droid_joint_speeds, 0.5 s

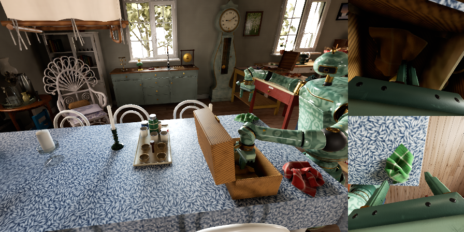R joints 118 61 -86 109 145 -127 63, 499 -307 192, 1 -1 -100, 52 -86 1, 90. L joints 107 46 -97 65 125 -101 67, 640 381 65, 1 0 -100, 28 -96 0, 2. Torso joints 182. Base. Camera 857 1073 683, 16 -88 -44, -99 -17 -3

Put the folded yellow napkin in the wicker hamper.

[0.00, 0.00, 0.00, 0.00, 0.00, 0.00, 0.00, 0.19, -0.07, -0.08, 0.00, -0.03, -0.06, 0.09, 0.01, 1.00, 0.000, 0.000, 0.000, 0.000]
